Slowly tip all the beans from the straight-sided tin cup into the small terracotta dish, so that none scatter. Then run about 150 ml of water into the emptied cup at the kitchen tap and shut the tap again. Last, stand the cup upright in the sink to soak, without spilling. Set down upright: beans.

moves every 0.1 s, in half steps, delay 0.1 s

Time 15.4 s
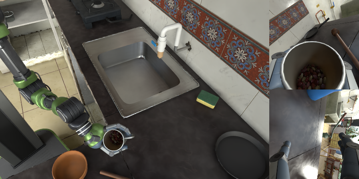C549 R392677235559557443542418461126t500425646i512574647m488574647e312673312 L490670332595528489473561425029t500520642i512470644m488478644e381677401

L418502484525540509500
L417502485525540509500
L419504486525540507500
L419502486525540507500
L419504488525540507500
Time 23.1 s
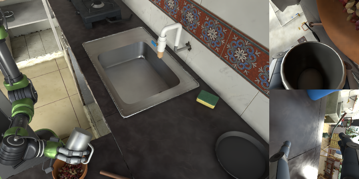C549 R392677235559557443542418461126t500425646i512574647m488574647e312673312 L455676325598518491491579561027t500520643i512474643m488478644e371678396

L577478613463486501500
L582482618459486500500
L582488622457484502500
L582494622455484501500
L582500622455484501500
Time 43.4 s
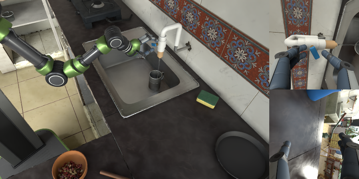C549 R392677236559557443541418461126t500425646i512574647m488574647e312673312 L524652457588518545484598492040t500529645i512472647m488472646e405670423

hold
hold
hold
hold
hold
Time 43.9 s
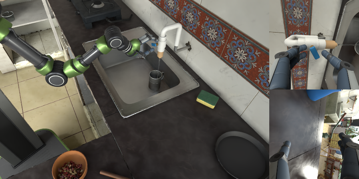C549 R392677236559557443541418461126t500425646i512574647m488574647e312673312 L524652457588518545484598492040t500529645i512472647m488472646e405670423

hold
hold
hold
hold
hold
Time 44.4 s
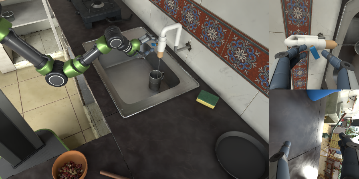C549 R392677236559557443541418461126t500425646i512574647m488574647e312673312 L524652457588518545484598492040t500529645i512472647m488472646e405670423

hold
hold
hold
hold
hold
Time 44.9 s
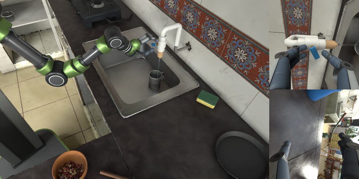C549 R392677236559557443541418461126t500425646i512574647m488574647e312673312 L524652457588518545484598492040t500529645i512472647m488472646e405670423

hold
hold
hold
hold
hold
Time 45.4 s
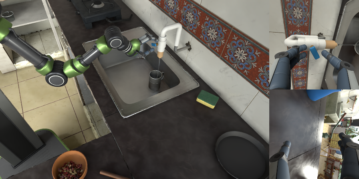C549 R392677236559557443541418461126t500425646i512574647m488574647e312673312 L524652457588518545484598492040t500529645i512472647m488472646e405670423

L498498502501500496500
L502498502504500493500
L505502507506500489500
L507502507507500485500
L507502507507500485500
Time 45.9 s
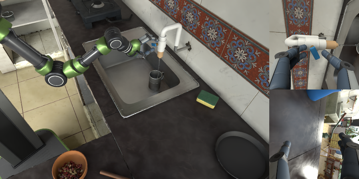C549 R392677236559557443541418461126t500425646i512574647m488574647e312673312 L525652457588514545487599493040t500529645i512472647m488472646e404670423

L505500505507500487500
hold
hold
L500498502500500498500
hold
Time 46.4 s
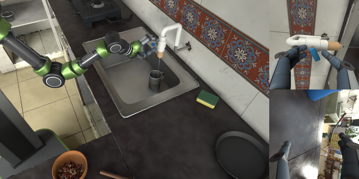C549 R392677236560557443541418461126t500425646i512574647m488574647e312673312 L526652458589506545495600497040t500529645i512473646m488472646e402671422

hold
hold
hold
L496486507i500498500
L493474513i500498501
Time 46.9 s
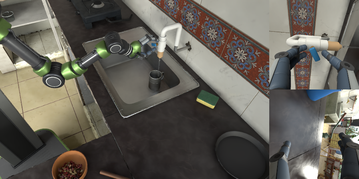C549 R392677236560557443541418461126t500425646i512574647m488574647e312673312 L526652458589505545495600497040t500529645i512473646m488472646e402671422

L491466516
L489466514i500500501
L491468513t500499500i500499500
L491468513t500496500i500499500
L491468515t500492499
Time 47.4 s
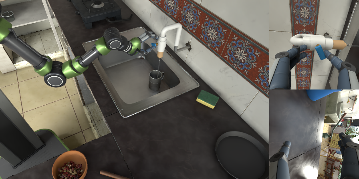C549 R392677235559557443541418461126t500425646i512574647m488574647e312673312 L526648459589506545495600497046t500535646i512473647m488472646e403671423

R494496501 L491468515t500488499
Lt500485498
Lt500483498
Lt500482497
R496500499 Lt500481497
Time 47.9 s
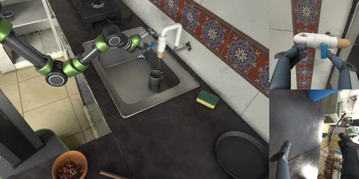C549 R392677236560557443541418461126t500425646i512574647m488574647e312673312 L525646461589507545494600496049t500538646i512472647m488472646e404670424

L495484503t500480496
Lt500480496
Lt500480496
L493482503t500480496
L493486503t500480495
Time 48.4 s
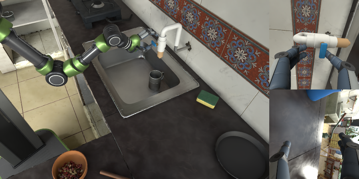C549 R393677236559557443541418461126t500425646i512574647m488574647e312673312 L525646461589507545494600497044t500533646i512472647m488472646e404670424

L494496501t500480495
L494492501t500480495
L494474501t500481495
L493464503
Li500501500
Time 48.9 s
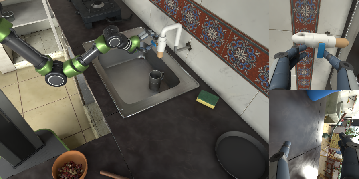C549 R392677236559557443541418461126t500425646i512574647m488574647e312673312 L525647461589507545494600497040t500528646i512471647m488472646e403670424

L494466501
hold
Lt500480494
Lt500478494
hold
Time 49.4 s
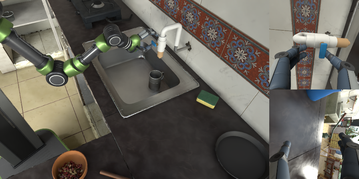C549 R393677236559557443541418461126t500425646i512574647m488574647e312673312 L525646461589507545493600497044t500533646i512472647m488472646e404670424

Lt500476493
L494474501t500481494i500494500m500494500
L494482501t500490496i500486500m500486500
L492494500t500501499i500478500m500478501
L489514496t500512501i500475500m500474500
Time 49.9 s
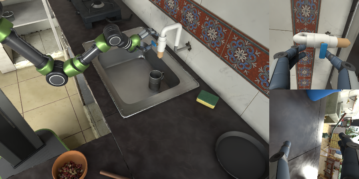C549 R393677236559557443541418461126t500425646i512574647m488574647e312673312 L525646461589507545494600497050t500534646i512467647m488467646e404670424

L481534492t500515501
L463538480t500518500
L448530473496498499500t500515499
L443522470485496495500t500510499m500499500
L446526473473492493500
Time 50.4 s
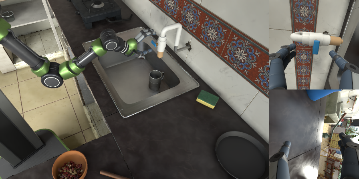C549 R392677236560557443541418461126t500425646i512574647m488574647e312673312 L520651459589506545495600497094t500554646i512443647m488442647e398673422

L453534478464490489500
L461540482460488488500
L468544485456488487500
L474546489455488489500
L481550492453488491500
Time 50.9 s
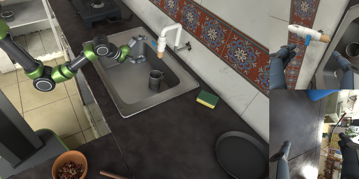C549 R392677235559557443541418461126t500425646i512574647m488574647e312673312 L512658455586511549503596474099t500559645i512443647m488442647e388676420

L489550494453486491500
L495552497453486491500
L500552498453486491500
L506552501453488491500
L510552502453488493500
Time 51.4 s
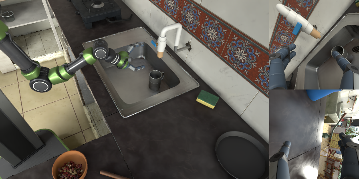C549 R392677235559557443541418461126t500425646i512574647m488574647e312673312 L510669453582522552513582445099t500559645i512443647m488442647e384678420

L512552502453486493500
L516552503455486493500
L517552505455486493500
L519552506455486493500
L520550504453486493500
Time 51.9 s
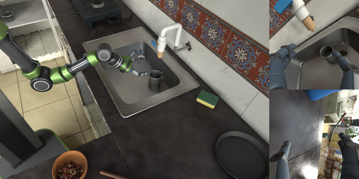C549 R392677235560557443541418461126t500425646i512574647m488574647e312673312 L513680454579535551524559423099t500559645i512443647m488442647e385677421

L520550504453486493500
L519550506453486493500
L519552506454486495500
L520550504454486495500
L522548504454484495500
